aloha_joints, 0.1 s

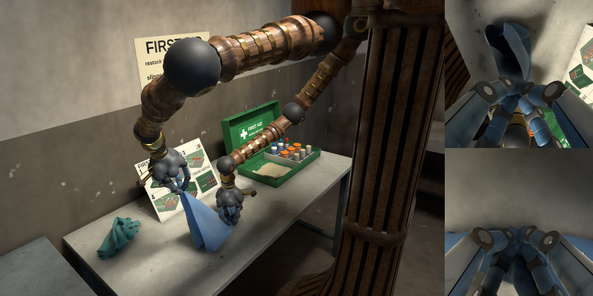R joints -10 31 -74 62 33 -76 0, 442 197 821, -5 -2 -100, 32 95 -4, 8, tips 0 -13 181, 11 -1 182, 0 15 180, -17 0 180. L joints 84 89 -124 108 102 -50 -128, 489 451 1109, 1 -38 -93, 78 58 -23, 0, tips 0 9 180, 11 2 181, 0 -10 179, -10 -1 178. Torso joints 649. Base. Camera -231 1122 1678, 56 -73 -40, -81 -59 -5
[1.471, 1.554, -2.159, 1.892, 1.786, -0.876, -2.242, 0.00, 0.000, 0.009, 0.180, 0.011, 0.002, 0.181, 0.000, -0.010, 0.179, -0.010, -0.001, 0.178, -0.167, 0.546, -1.296, 1.089, 0.583, -1.330, 0.000, 0.04, 0.000, -0.013, 0.181, 0.011, -0.001, 0.182, 0.000, 0.015, 0.180, -0.017, 0.000, 0.180, 0.649, 0.000, 0.000, 0.000]

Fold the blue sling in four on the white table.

[1.470, 1.554, -2.159, 1.890, 1.787, -0.877, -2.242, 0.00, 0.000, -0.016, 0.163, -0.027, 0.000, 0.153, 0.000, 0.023, 0.154, 0.022, 0.000, 0.155, -0.180, 0.552, -1.290, 1.066, 0.590, -1.320, -0.005, 0.00, 0.000, -0.006, 0.177, 0.000, 0.000, 0.178, 0.000, 0.008, 0.176, -0.011, 0.000, 0.177, 0.649, 0.000, 0.000, 0.000]
